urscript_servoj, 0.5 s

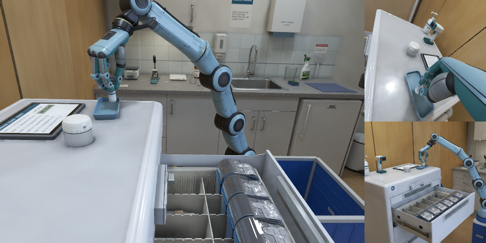R joints -31 25 -8 42 11 86 -16, 796 398 1312, 0 0 -100, 65 76 0, 5, tips 18 44 148, 29 67 149, 7 67 149, -12 51 67, -26 50 61. Camera 617 1155 1515, -5 -92 -39, -100 4 3
servoj([-0.5464, 0.4380, -0.1415, 0.7287, 0.1950, 1.5007, -0.2738])
rq_move(243)
set_thumb([0.018, 0.044, 0.148])
set_index([0.029, 0.067, 0.149])
set_middle([0.007, 0.067, 0.149])
set_ring([-0.012, 0.051, 0.067])
set_little([-0.026, 0.050, 0.061])

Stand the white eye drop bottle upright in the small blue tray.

servoj([-0.5358, 0.4492, -0.1354, 0.7257, 0.2034, 1.4878, -0.2914])
rq_move(255)
set_thumb([0.019, 0.054, 0.145])
set_index([0.028, 0.062, 0.147])
set_middle([0.007, 0.063, 0.147])
set_ring([-0.013, 0.052, 0.066])
set_little([-0.025, 0.049, 0.061])
